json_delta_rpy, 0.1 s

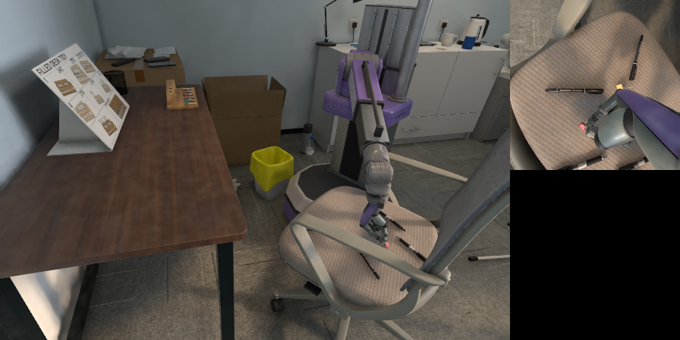R 558 461 535, -24 68 -69, 23 -65 -72, 0, tips 22 46 119, 22 58 122, 6 36 87, -9 31 78, -19 33 70. Base. Camera 1380 673 1229, -61 -60 -52, -72 70 3

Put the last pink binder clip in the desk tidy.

{"arm": {"position": {"x": 4.0, "y": -14.4, "z": 21.3}, "rotation": {"roll": 0.6, "pitch": -0.5, "yaw": -1.8}}}
